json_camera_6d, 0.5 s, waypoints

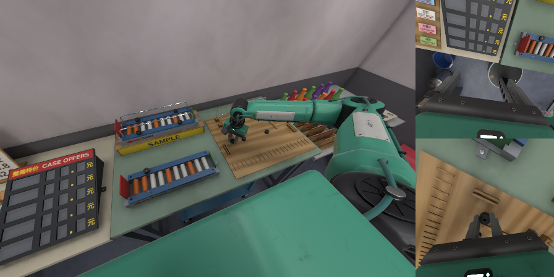R 134 10 745, 0 64 77, -84 -42 35, 23. L -494 159 260, 0 64 77, 93 -29 24, 110. Base. Head -22 50. Camera 1475, 0 -64 -77
{"right": {"position": [0.134, 0.010, 0.745], "rotation": [-0.545, 0.644, -0.537, -0.838, -0.420, 0.348], "gripper": 0.023}, "left": {"position": [-0.494, 0.159, 0.260], "rotation": [-0.376, -0.710, 0.596, 0.927, -0.288, 0.241], "gripper": 0.110}, "base": [0.000, 0.000, 0.000], "head": [-0.384, 0.871]}

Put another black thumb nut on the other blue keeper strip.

{"right": {"position": [0.034, 0.047, 0.678], "rotation": [0.018, 0.764, -0.645, -1.000, 0.014, -0.011], "gripper": 0.015}, "left": {"position": [-0.495, 0.159, 0.260], "rotation": [-0.376, -0.709, 0.596, 0.927, -0.288, 0.240], "gripper": 0.110}, "base": [0.000, 0.000, 0.000], "head": [-0.383, 0.871]}
